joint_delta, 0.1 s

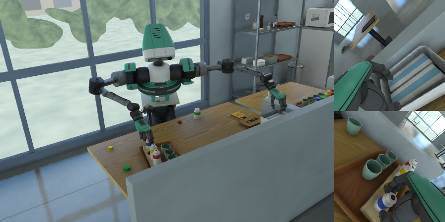R joints 111 50 -109 101 66 -40 40, 617 -140 71, 7 4 -100, 91 41 8, 39, tips 15 20 124, 23 74 125, 7 74 125, -10 40 65, -22 39 60. L joints 87 98 -79 72 91 -45 -1, 454 732 117, 3 9 -100, -91 -41 -6, 49, tips 15 -15 125, 24 -78 125, 7 -79 125, -10 -40 66, -22 -39 60. Torso joints 162. Base. Camera 2165 -190 913, -92 10 -39, 13 99 -6

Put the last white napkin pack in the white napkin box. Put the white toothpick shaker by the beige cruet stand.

R500499500499500500500499t500500500m500499500r500500501l500499500 L501509490502541521486501t500501500m500500500r500500499l500500500 B500500500
